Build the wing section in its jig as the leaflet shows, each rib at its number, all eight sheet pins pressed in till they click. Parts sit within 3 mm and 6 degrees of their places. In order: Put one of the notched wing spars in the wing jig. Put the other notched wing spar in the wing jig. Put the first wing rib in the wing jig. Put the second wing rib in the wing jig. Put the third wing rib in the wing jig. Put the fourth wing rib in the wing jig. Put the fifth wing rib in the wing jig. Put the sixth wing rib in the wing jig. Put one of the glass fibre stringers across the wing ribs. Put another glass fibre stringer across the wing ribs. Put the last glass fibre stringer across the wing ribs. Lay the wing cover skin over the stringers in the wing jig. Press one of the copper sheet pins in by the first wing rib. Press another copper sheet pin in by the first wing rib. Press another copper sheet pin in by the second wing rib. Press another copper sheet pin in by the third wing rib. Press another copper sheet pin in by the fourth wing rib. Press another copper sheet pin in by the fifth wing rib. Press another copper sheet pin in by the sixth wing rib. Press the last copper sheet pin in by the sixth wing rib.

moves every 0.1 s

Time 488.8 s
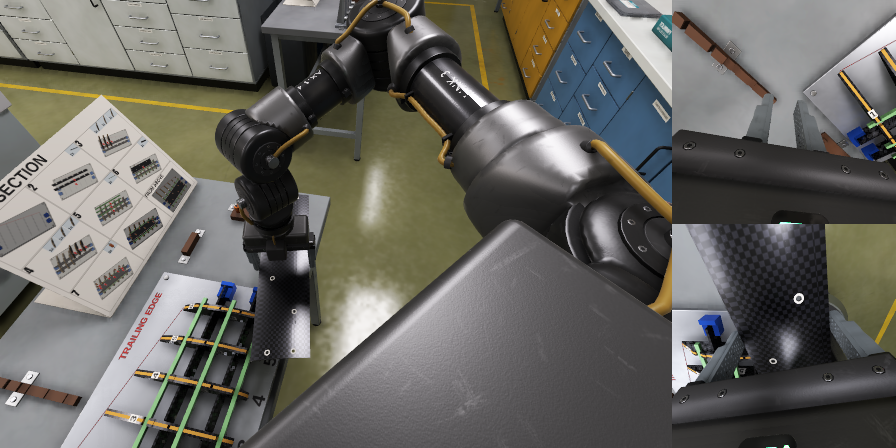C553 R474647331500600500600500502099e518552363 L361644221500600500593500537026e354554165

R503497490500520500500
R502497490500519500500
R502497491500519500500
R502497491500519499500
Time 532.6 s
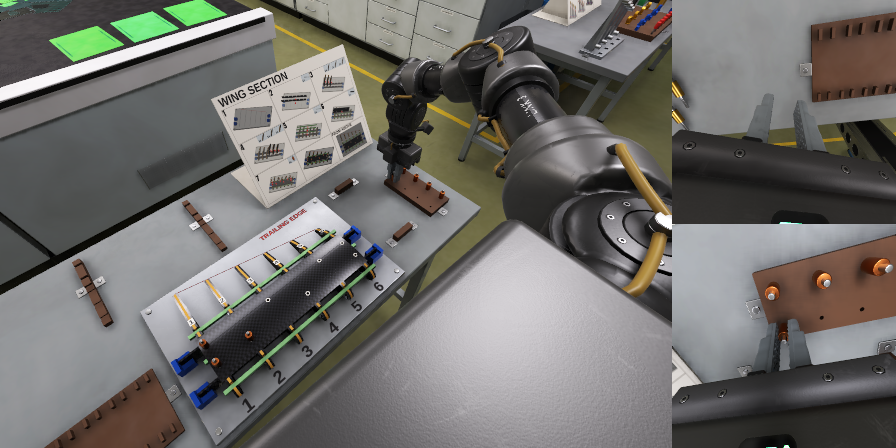C553 R542666414500600500567500426011e563565365 L361643221500600500593500537026e354554165

R492456490
R484462478
R474476467e513481498
R467491458
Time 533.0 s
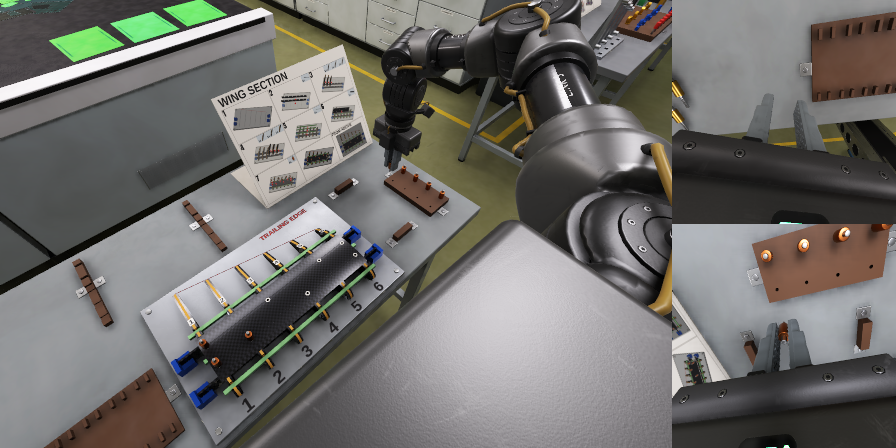C553 R535651407500600501567501426011e571554364 L361643221500600500593500537026e354554165

R464500454
R464501454
R464500453
R464500453e484499503
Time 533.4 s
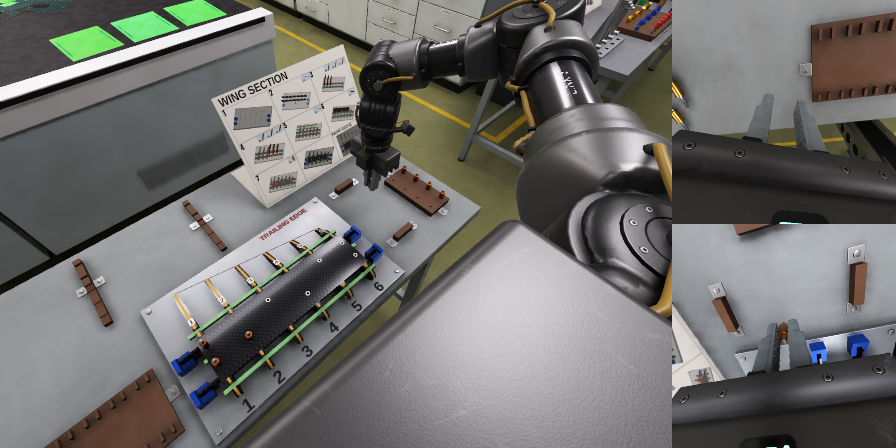C553 R520650388500600501567500426011e570554364 L361643221500600500593500537026e354554165

R463500453
R463500453
R464501453
R463500453
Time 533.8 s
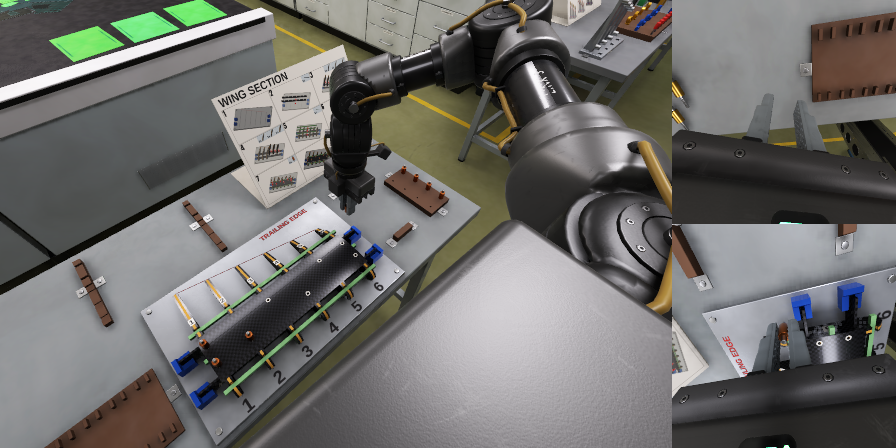C553 R505651368500600501567500426011e559555367 L361644221500600500593500537026e354554165

R464500454e460500503
R464500454
R464500454
R464500453
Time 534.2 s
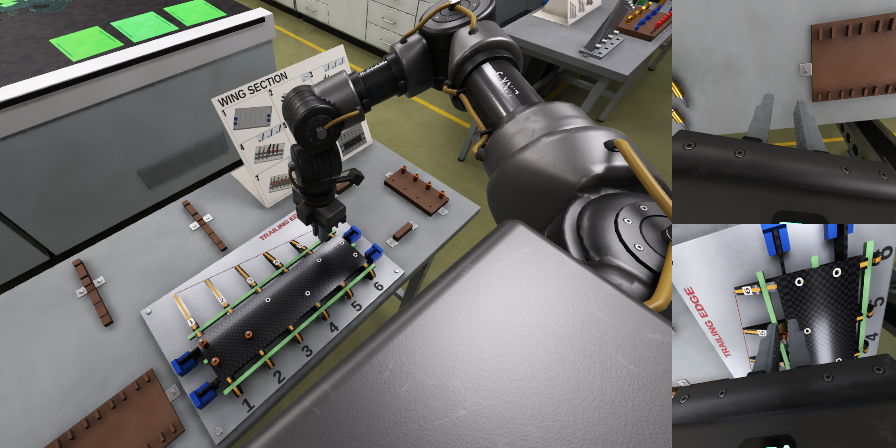C553 R490651349500600500567500426011e541556367 L361643221500600500593500537026e354554165

R464500454
R464500454e442496489
R464500454e440490484
R465500455e443495481
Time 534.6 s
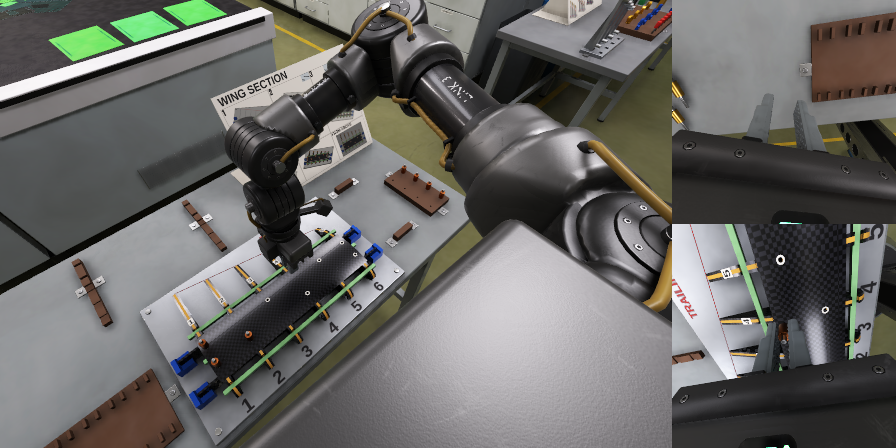C553 R474651330500600500567500426011e517555362 L361643221500600500593500537026e354554165

R471504463
R480509473
R489507487
R497503496
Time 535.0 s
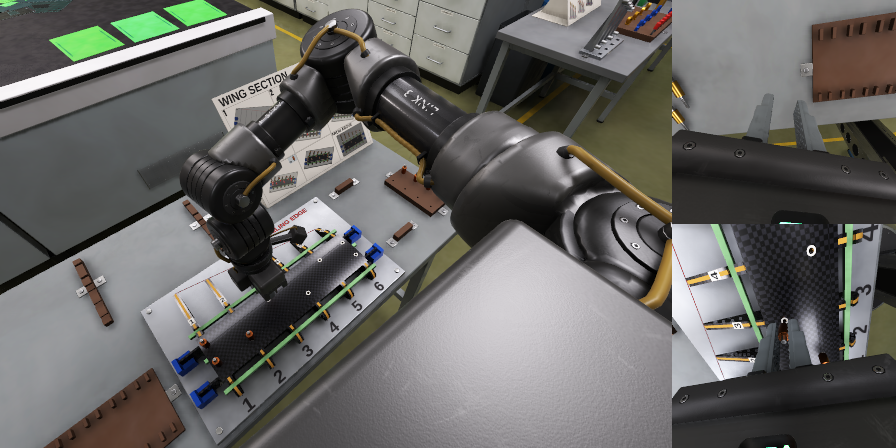C553 R465653318500600500567500426011e503558357 L361643221500600500593500537026e354554165

R501500500500500500500
hold
R500500500
R500502499
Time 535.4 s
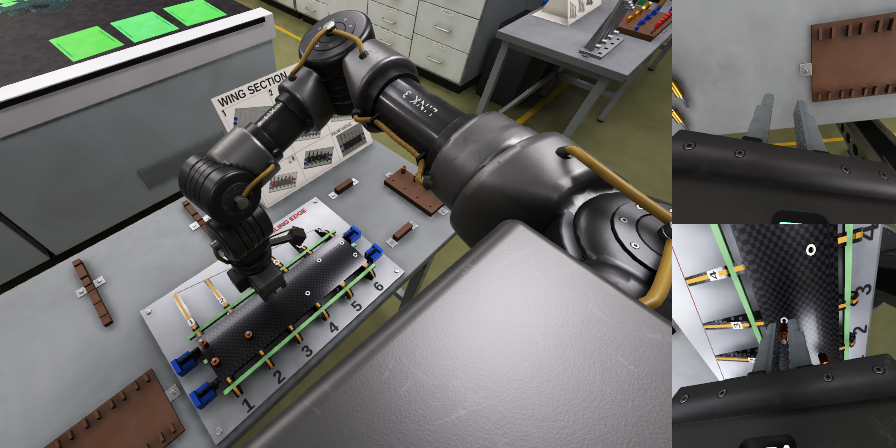C553 R465653318500600500567500426011e503558357 L361643221500600500593500537026e354554165

R500505500
R500506500
R500506500
R500506500
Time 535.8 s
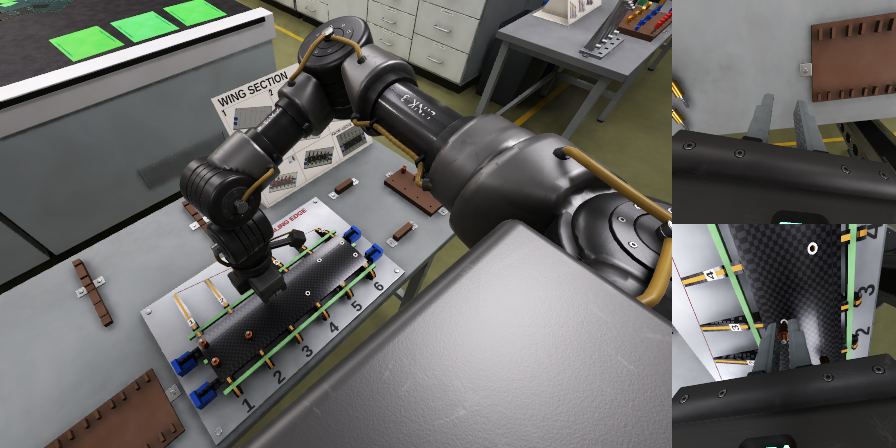C553 R465655318500600500567500426011e503559356 L361643221500600500593500537026e354554165

R501506499
R501507499
R501508500
R501509500
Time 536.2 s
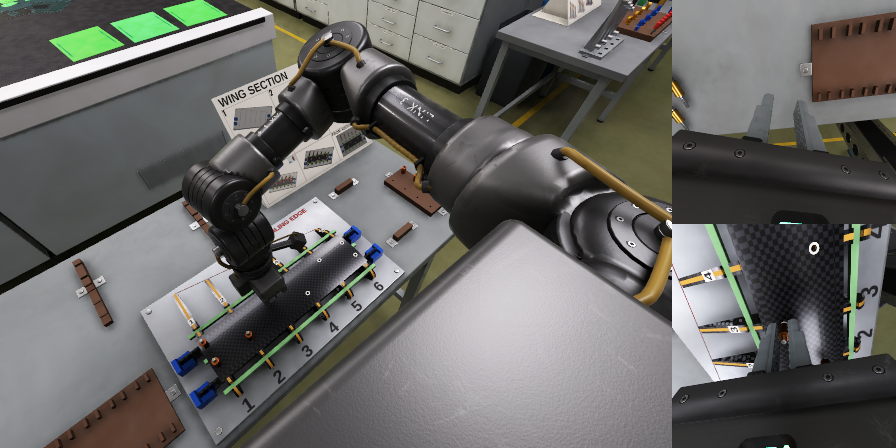C553 R465657318500600501567500426011e503561356 L361643221500600500593500537026e354554165

hold
hold
R500500500500500500500
hold
hold
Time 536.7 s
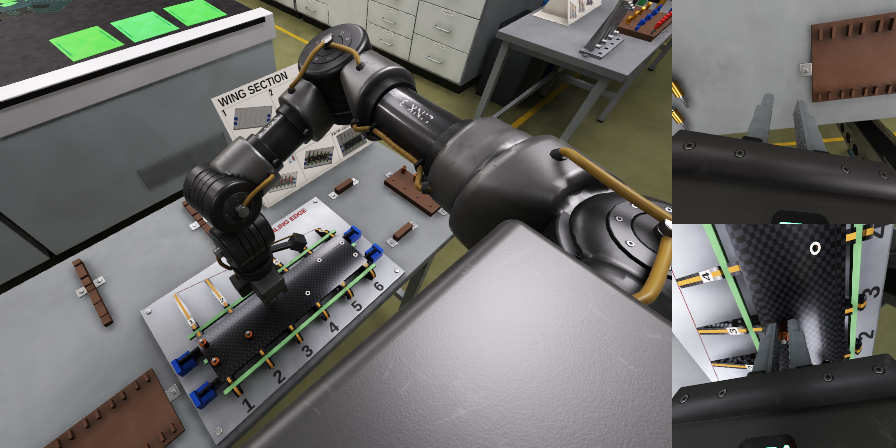C553 R465658318500600501567500426011e503561356 L361643221500600500593500537026e354554165

hold
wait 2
R501500500500500500517
hold
hold
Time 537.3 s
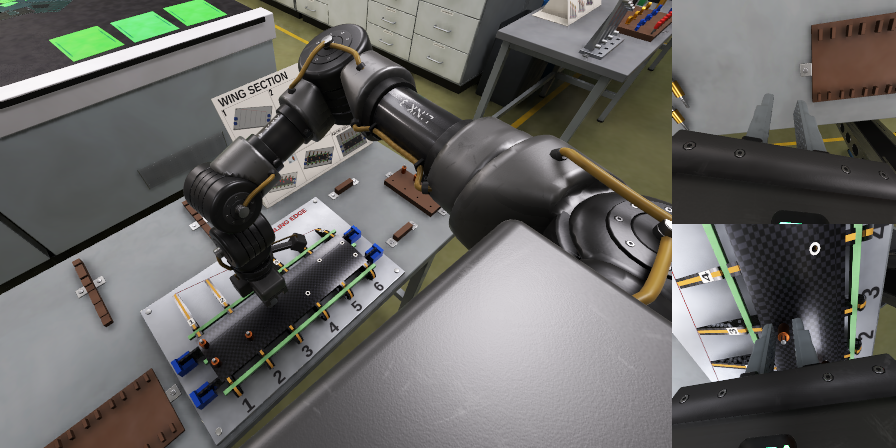C553 R465658318500600501567500426028e503562356 L361643221500600500593500537026e354554165

R500500499
R501495500
R505481503
R513475510
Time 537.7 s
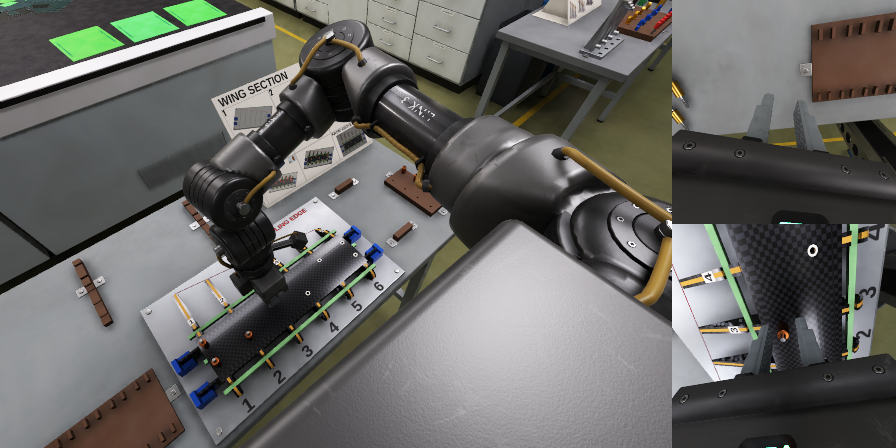C553 R466655318500600501567500426028e504559357 L361643221500600500593500537026e354554165

R528484521
R540496529
R545502534
R545503534e557497516
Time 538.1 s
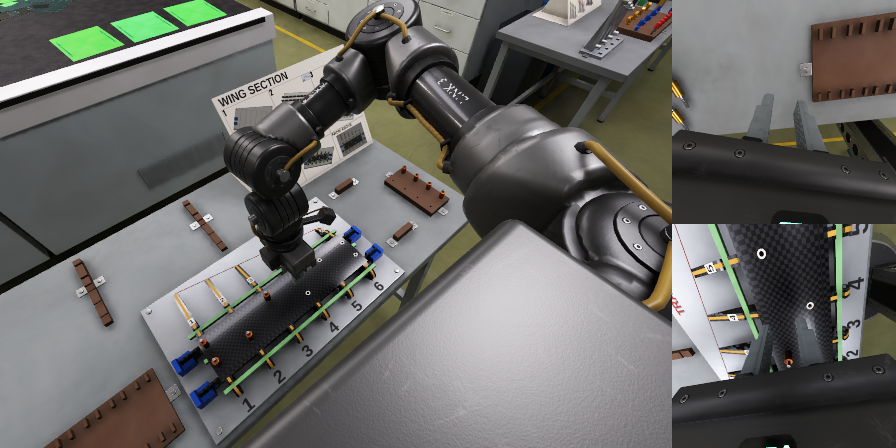C553 R480651329500600501567500426028e522556364 L361643221500600500593500537026e354554165

R544502533e557496512
R544501532e559497509
R544502532e558499505
R544503533e557499501
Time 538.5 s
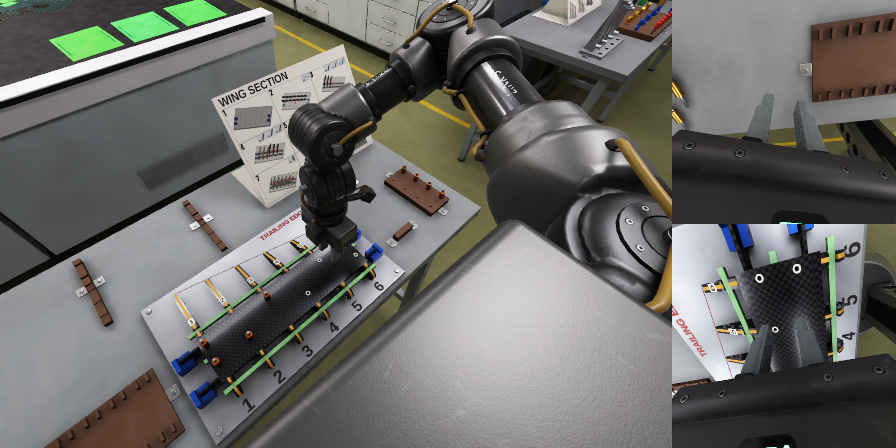C553 R499652343500600500567500426028e547555368 L361643221500600500593500537026e354554165

R544503533e556499497
R545502533e555500494
R545502533e553499490
R543502532
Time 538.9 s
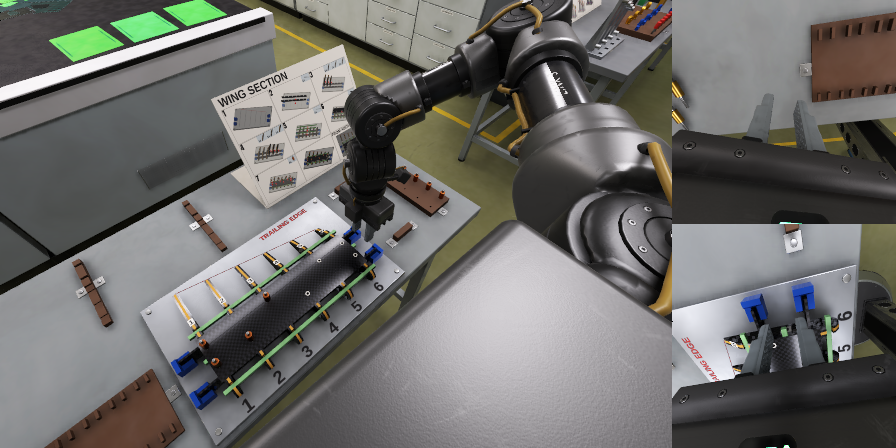C553 R517653356500600500567500426028e570554364 L361643221500600500593500537026e354554165

R543502532
R544502532
R545502533
R545502533
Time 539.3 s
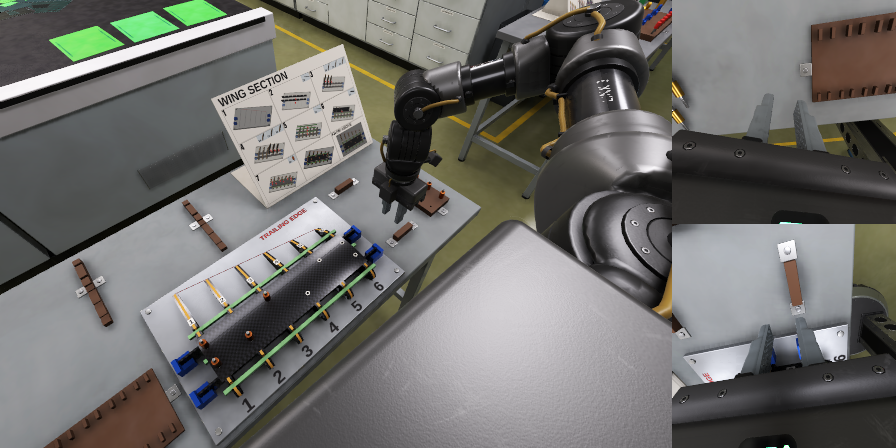C553 R536654370500600500567500426028e588555358 L361643221500600500593500537026e354554165

R543502532e526499487
R543502533e521498489
R544502534
R544503532
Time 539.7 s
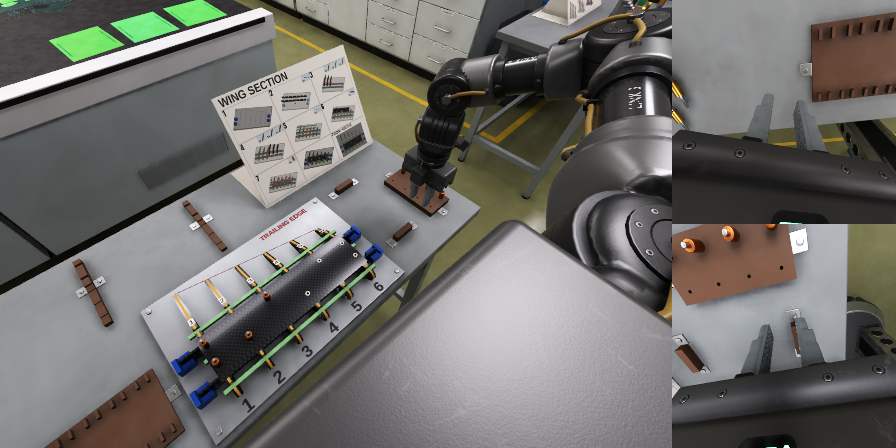C553 R555655384500600500567500426028e597555353 L361644221500600500593500537026e354554165

R543502531
R538502528
R526501520
R516501513
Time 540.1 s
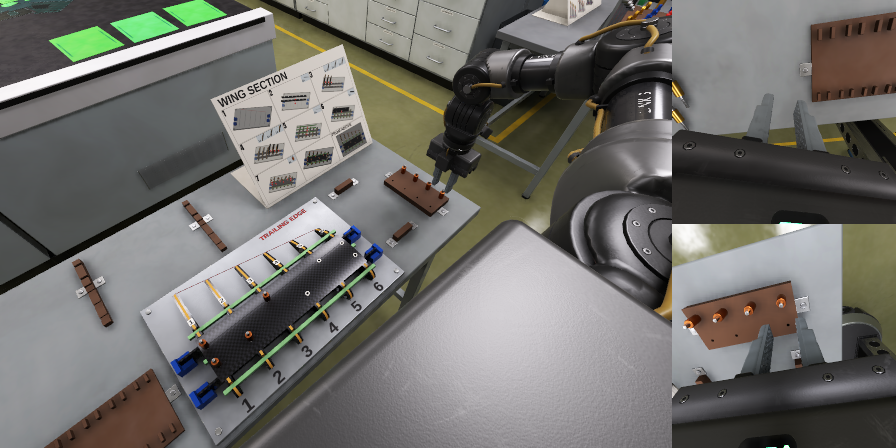C553 R570656395500600500567500426028e600556351 L361643221500600500593500537026e354554165

R509500507
R506500504
R504500502
R501500501
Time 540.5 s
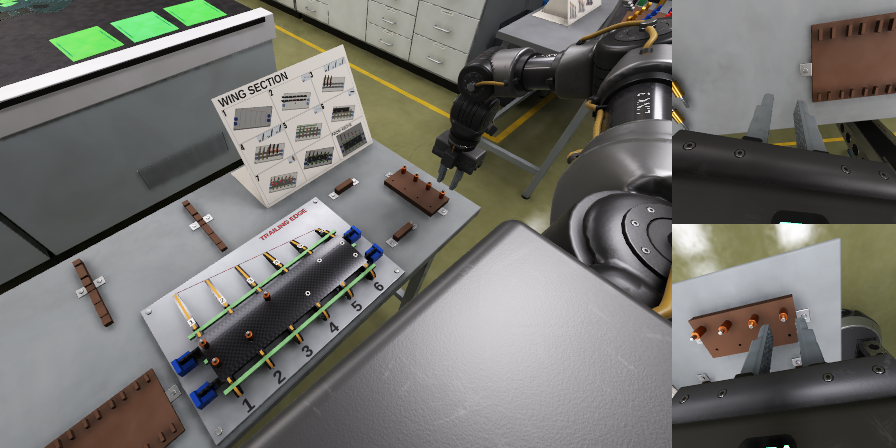C553 R573656397500600500567500426028e600556351 L361643221500600500593500537026e354554165

hold
hold
hold
R500510500
R499521500
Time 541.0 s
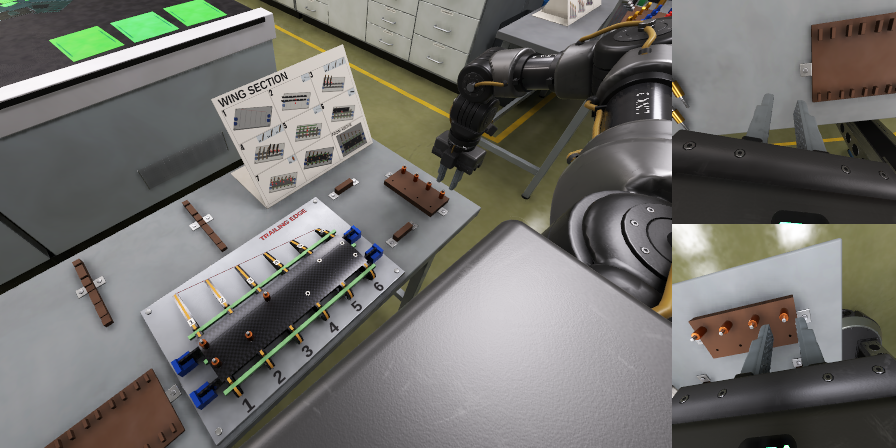C553 R573657397500600501567500426028e600557351 L361643221500600500593500537026e354554165

R499524500
R500520500
R500516500500499500500
R500513500
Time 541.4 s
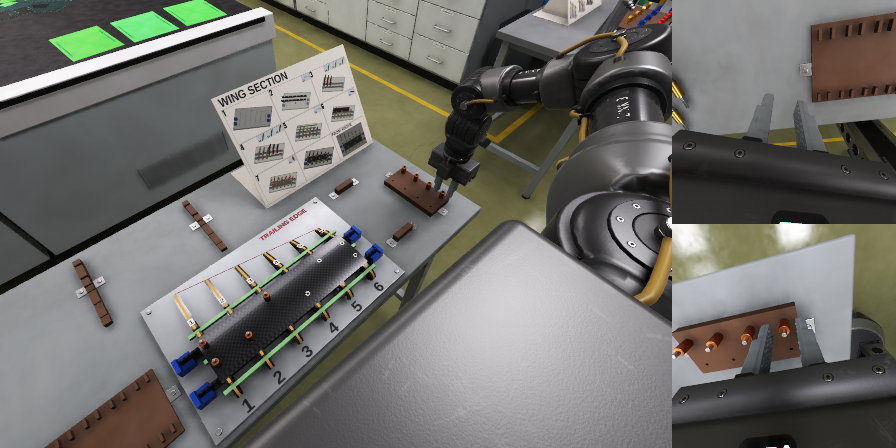C553 R573666397500600500567500426028e597560353 L361643221500600500593500537026e354554165

R500508499500500500500
hold
hold
R500500500500500500472
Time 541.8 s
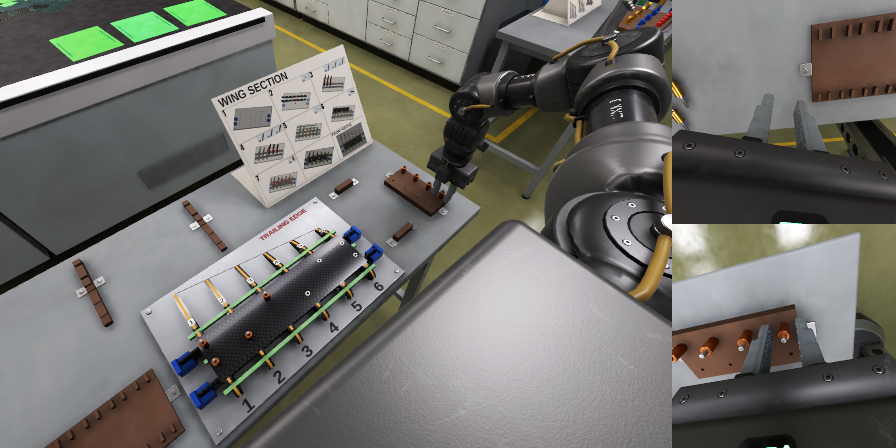C553 R573668397500600500567500426028e596561353 L361643221500600500593500537026e354554165

hold
hold
hold
hold
hold
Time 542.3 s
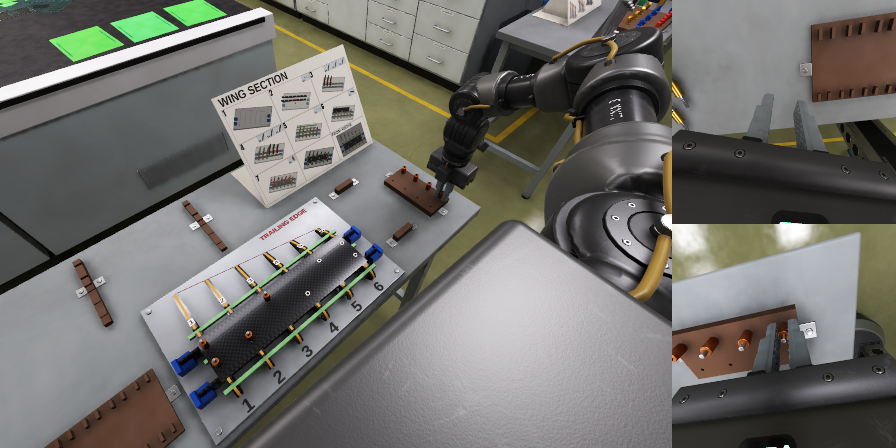C553 R573668397500600500567500426011e596561353 L361643221500600500593500537026e354554165

R500483500
R499466499
R492457493
R484461485
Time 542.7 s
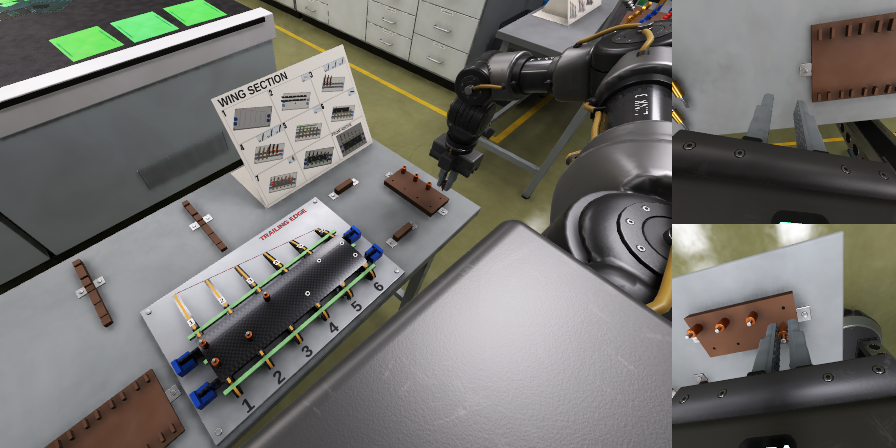C553 R571655395500600501567500426011e600557351 L361643221500600500593500537026e354554165

R472474475
R463490468
R458499464
R457501463
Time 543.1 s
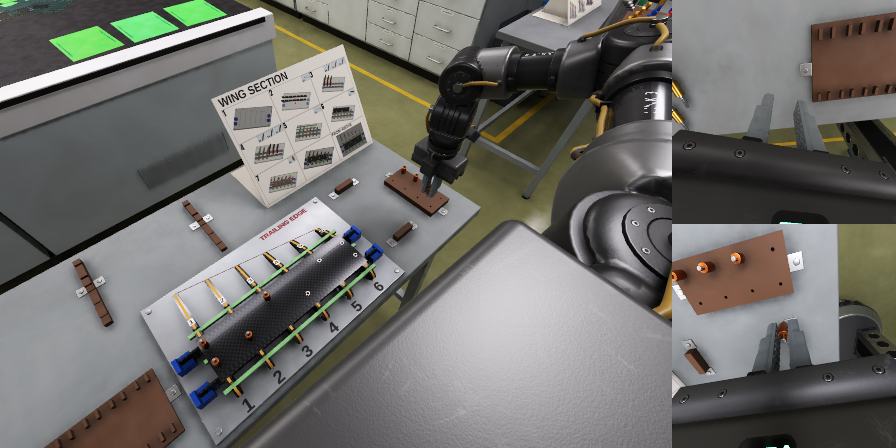C553 R555650382501600501567500426011e601556350 L361643221500600500593500537026e354554165

R458501463e484498511
R458500463e480497512
R458499463e475498515
R458500463e470500516
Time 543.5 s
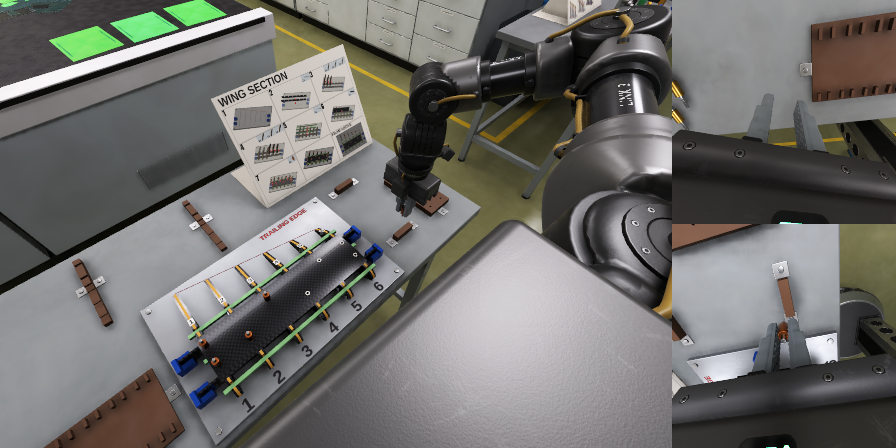C553 R538650367501600501567500426011e592555356 L361643221500600500593500537026e354554165

R458500463e464500518
R458500464
R457499463
R458500463
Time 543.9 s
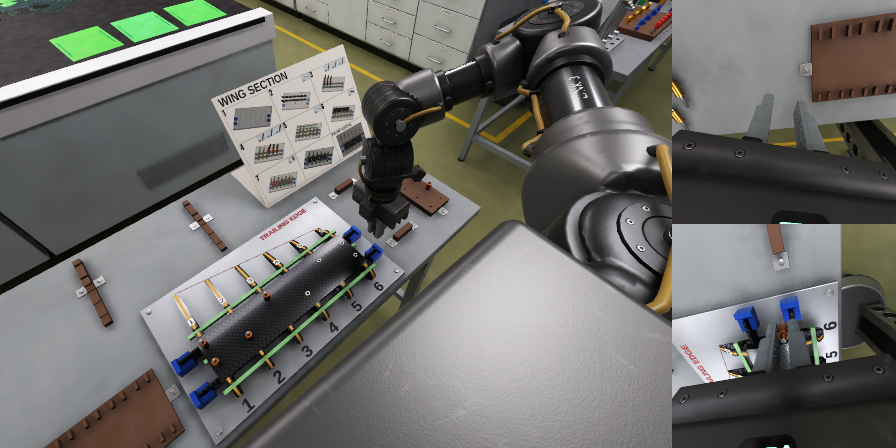C553 R520650352501600500567500426011e575555363 L361643221500600500593500537026e354554165

R458500463
R459500464e440501509
R459500464e436499505
R458500463
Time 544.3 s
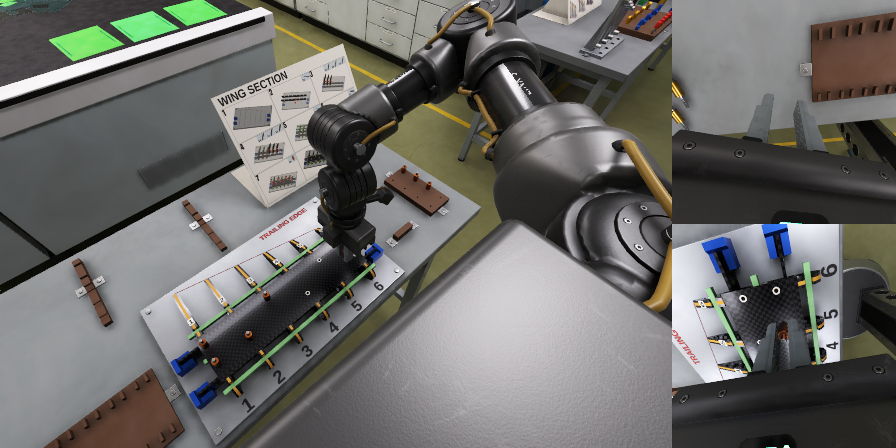C553 R502650337501600500567500426011e551556367 L361643221500600500593500537026e354554165

R458499463e432497497
R460500465e432492492
R467504471
R476509479
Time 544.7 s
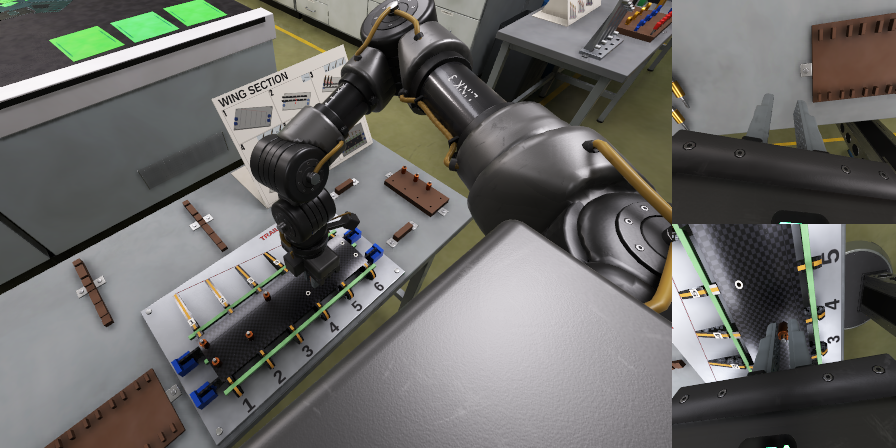C553 R487652324501600500567500426011e524555365 L361644221500600500593500537026e354554165

R488508489
hold
hold
hold
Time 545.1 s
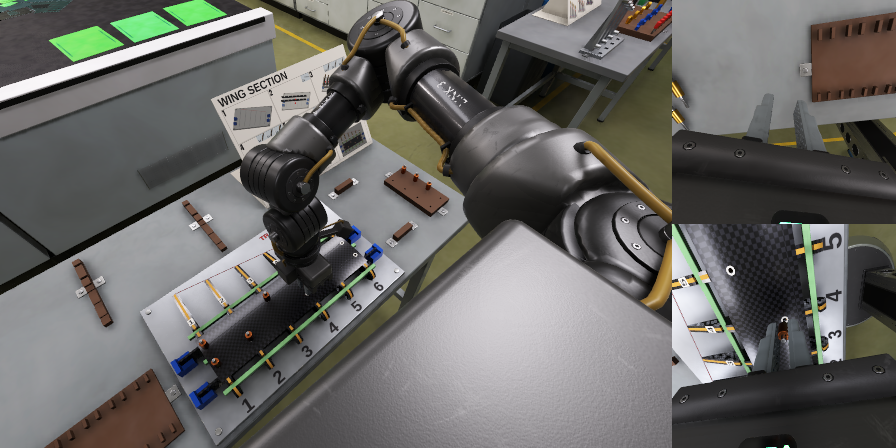C553 R485653322500600500567500426011e519557363 L361643221500600500593500537026e354554165

hold
R500502499
R500504499
R501506500
